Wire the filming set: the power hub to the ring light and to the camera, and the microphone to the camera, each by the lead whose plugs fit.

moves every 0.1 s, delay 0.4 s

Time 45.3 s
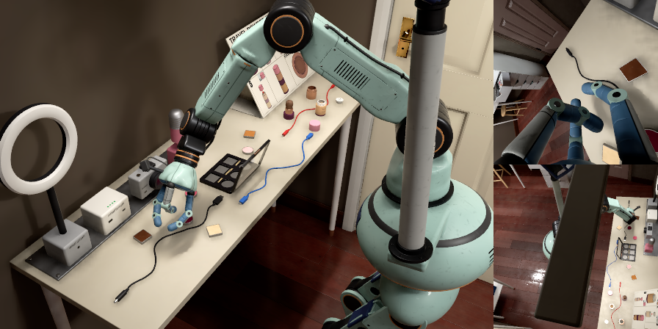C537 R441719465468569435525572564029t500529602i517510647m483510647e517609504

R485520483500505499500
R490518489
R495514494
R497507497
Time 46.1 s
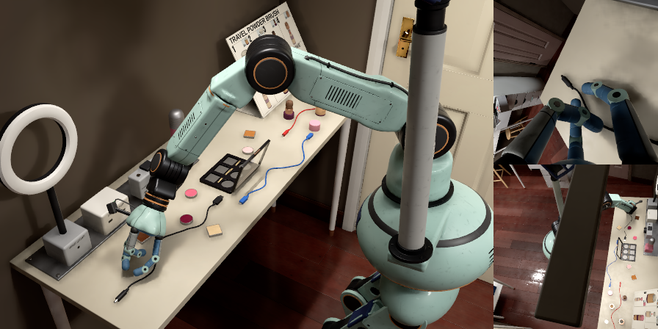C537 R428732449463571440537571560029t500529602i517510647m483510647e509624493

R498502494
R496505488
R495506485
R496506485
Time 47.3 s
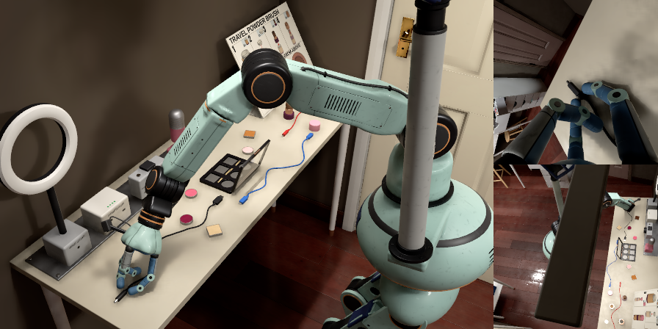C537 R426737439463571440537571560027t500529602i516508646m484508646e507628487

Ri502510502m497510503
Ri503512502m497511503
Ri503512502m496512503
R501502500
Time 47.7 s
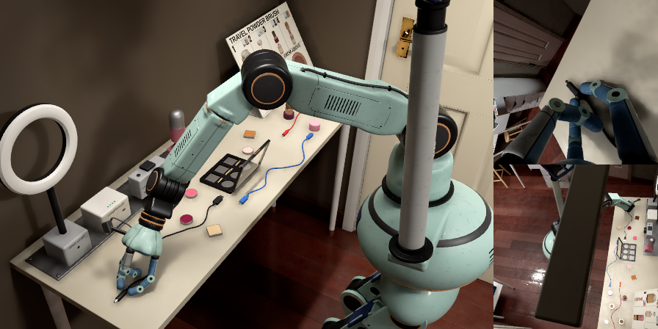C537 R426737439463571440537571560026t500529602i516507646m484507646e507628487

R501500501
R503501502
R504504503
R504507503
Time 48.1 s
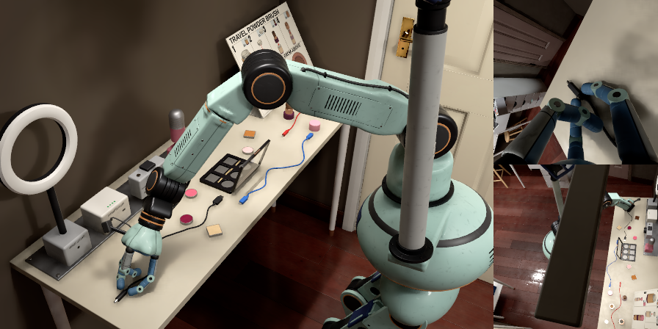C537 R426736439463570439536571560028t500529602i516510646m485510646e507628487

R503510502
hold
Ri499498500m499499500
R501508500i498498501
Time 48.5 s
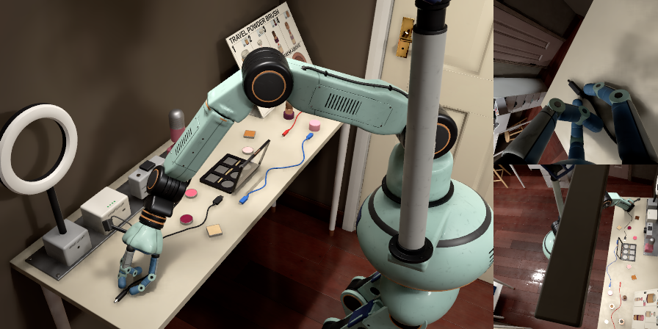C537 R427736439463570439536571560031t500529602i517513647m484512647e507627487

R501507500
Ri498504502m498505502
Ri500509503m497509504
Ri501513503m497512504
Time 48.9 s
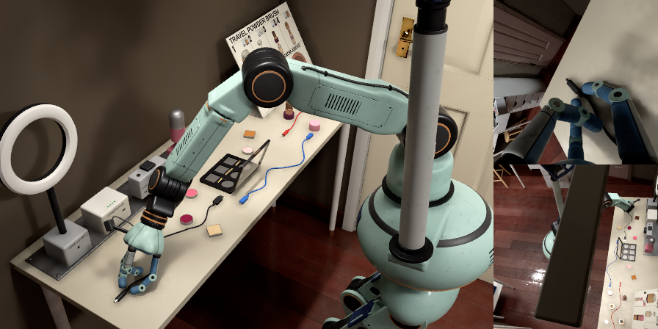C537 R427737440463570440536571560027t500529602i517508646m484507646e507628488

hold
Ri490497499m509497500
Ri483492491m516492491
Ri485493491
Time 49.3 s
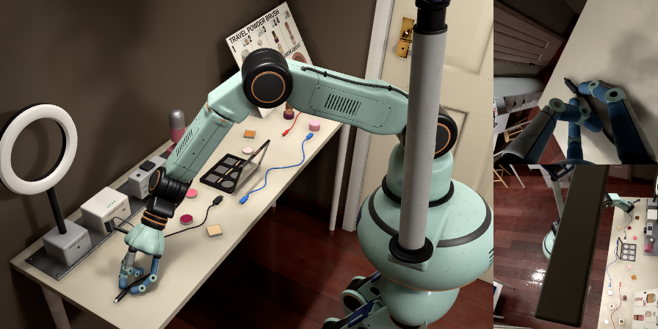C537 R428737440463570439536571560026t500529602i515506647m484507646e507628488

Ri494498496m507499495
Ri494500497m507501497
Ri493499497m508500497
Ri492498496m509498496
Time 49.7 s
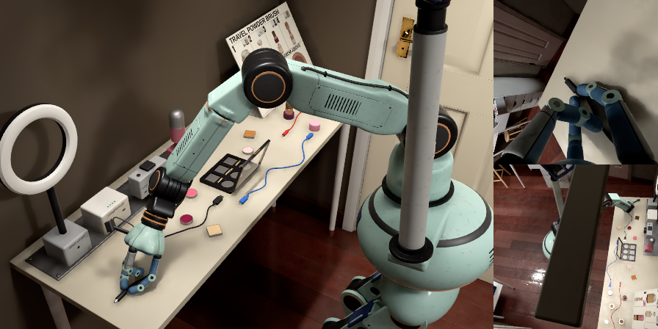C537 R428738440463571440537571560014t500529602i507501643m491501643e507629487

Rt500499498m509498495
hold
hold
hold
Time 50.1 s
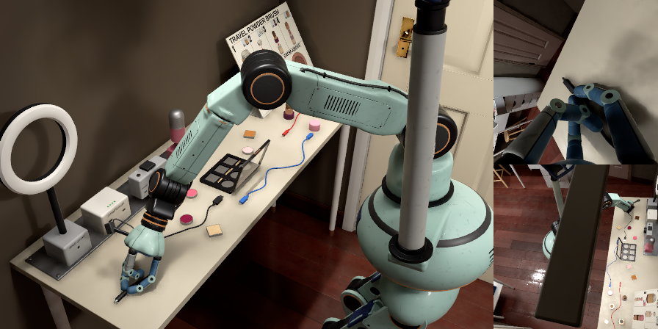C537 R428738440463571440537571560014t500529602i508501643m491501643e507629487

hold
hold
Rt500501501i485495490m516495489
Rt500501502
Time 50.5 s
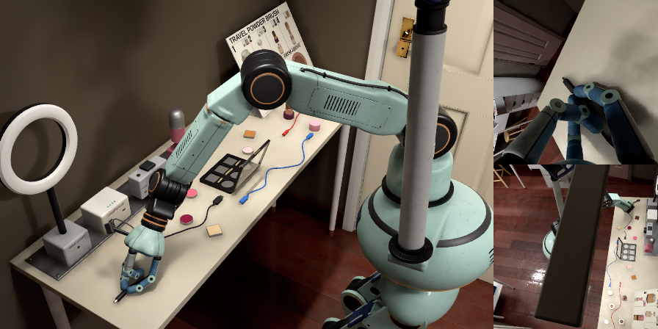C537 R428738440463571440537571560013t500528600i508501643m492501642e507629487

hold
Ri485498492m515498492
Rt500499498m514499492
hold
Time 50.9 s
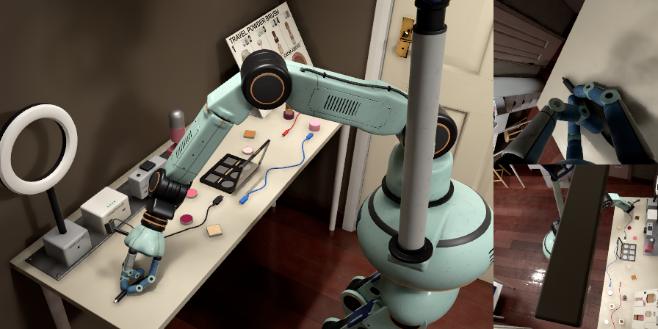C537 R428738440463571440537571560013t500528601i508499643m492499641e507629487

hold
hold
hold
hold
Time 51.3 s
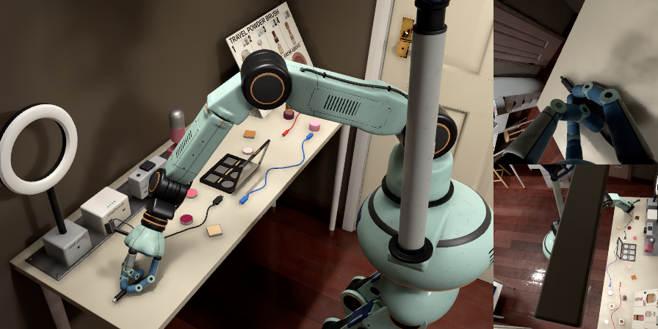C537 R428738440463571440537571560013t500528601i507498642m493498641e507629487

hold
hold
Rt500501502i486498491m514498491
Ri484497490m517496489
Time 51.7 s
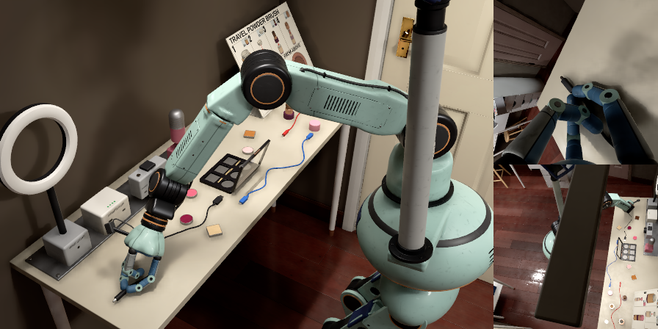C537 R428738440463571440537571560013t500528600i507498642m493498641e507629487

Rt500500499
hold
Rm516498489
hold
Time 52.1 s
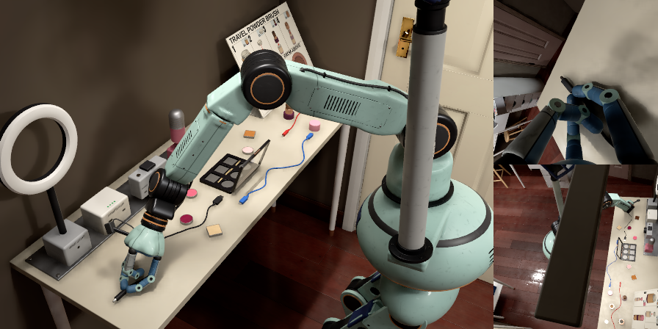C537 R428738440463571440537571560013t500528602i507498642m493498641e507629487

hold
hold
hold
hold
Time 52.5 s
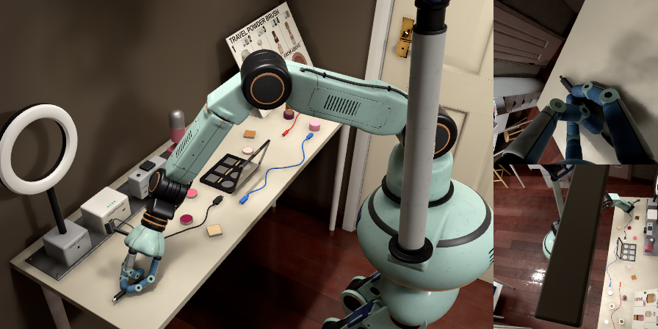C537 R428738440463571440537571560013t500528600i507497642m493497641e507629487

hold
hold
hold
hold
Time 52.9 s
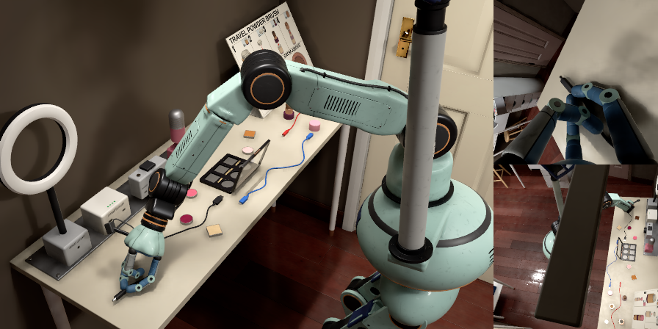C537 R428738440463571440537571560013t500528600i507497642m493497640e507629487

hold
hold
hold
hold
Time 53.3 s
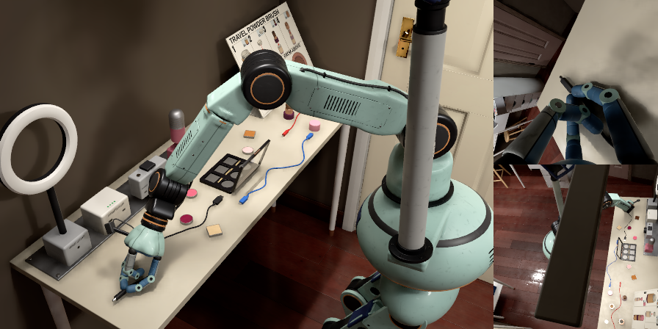C537 R428738440463571440537571560013t500528600i507497642m493497640e507629487

hold
hold
hold
hold
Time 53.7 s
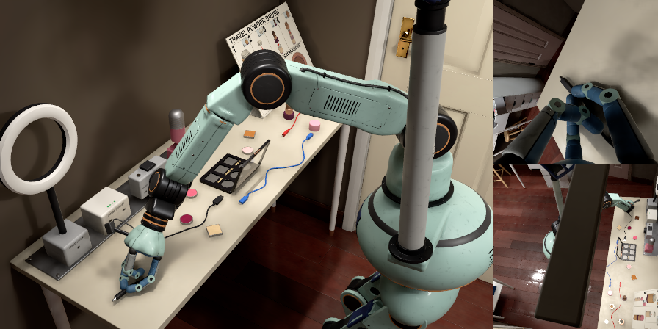C537 R428738440463571440537571560013t500528600i507497642m493497640e507629487

hold
hold
hold
hold
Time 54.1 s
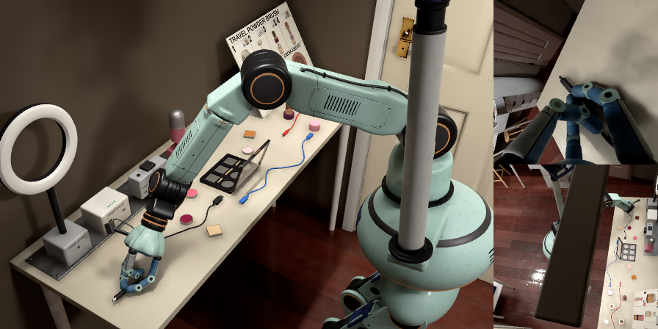C537 R428738440463571440537571560013t500528600i507497642m493497640e507629487

R500495500
R500490500500501500500
R500485500500503499500
R499483501501505499500
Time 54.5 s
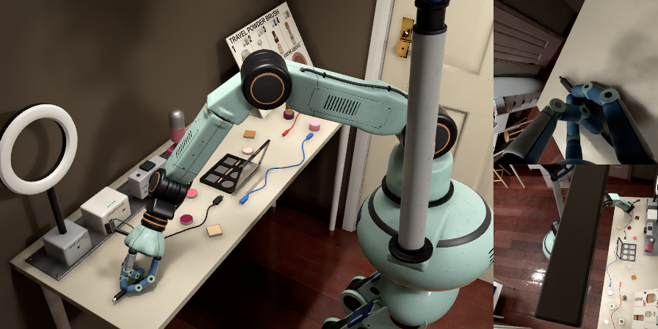C537 R428738440463571440537571560013t500528600i507497642m493497640e507629487

R497481502502510498500
R496482502503516497500
R495484502504521497500
R495487504504524497500
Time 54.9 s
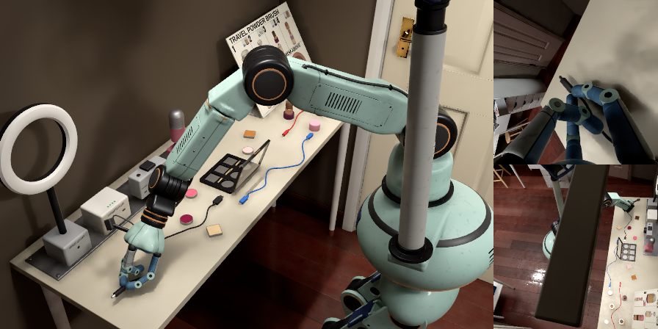C537 R427733440462571441539571559013t500528600i507497642m493497640e509623487

R494489505504526497500
R492490505504528497500
R491493505504528497500
R490495506504528498500
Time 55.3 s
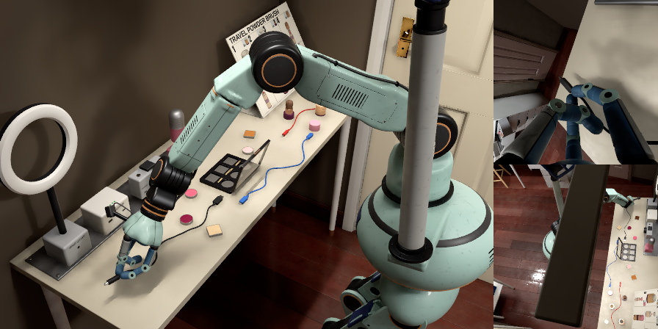C537 R425726441451575455556566550013t500528600i507497642m493497640e513614483

R489497507503529498500
R489498507502529499500
R488498507502528499500
R488498507501528499500
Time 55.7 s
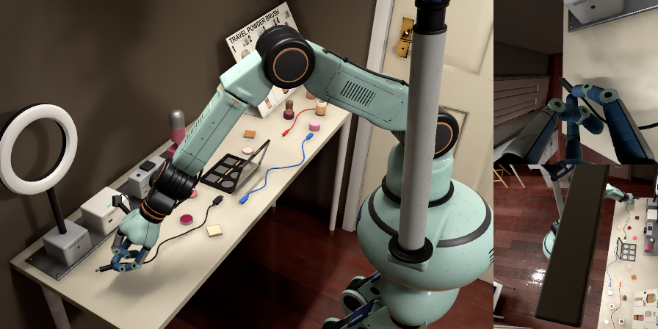C537 R422723445442579481575561526013t500528600i507497641m493497640e516612476

R488499507500527500500
R487501507499525500500
R487505507499519500500
R488510507499514500500
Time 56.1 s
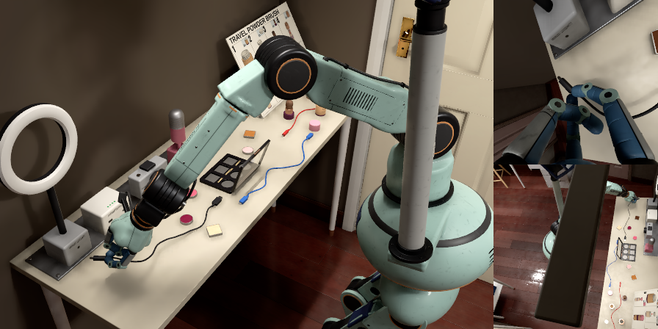C537 R417721449441581508580559493013t500528600i507497641m493497640e515616469

R488513507499509501500
R489514506500504501500
R491512505
R493509504500501500500
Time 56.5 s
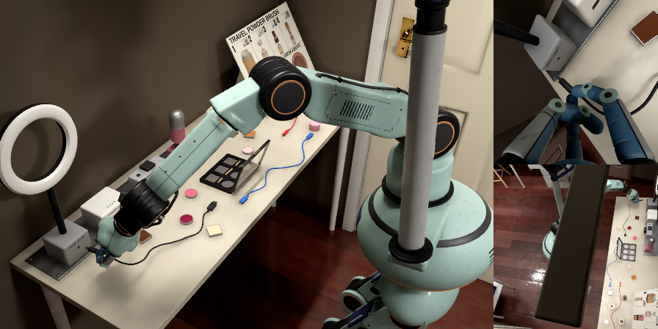C537 R412724453448582526573558464013t500528600i507497641m493497640e511626466

R497506502
R499502501500500501500
hold
hold
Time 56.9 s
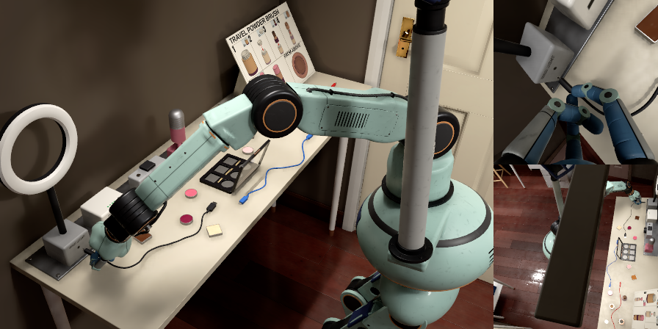C537 R408729455449581528572558461013t500528600i507497641m493497640e509634466

hold
hold
R499500502
R497500504
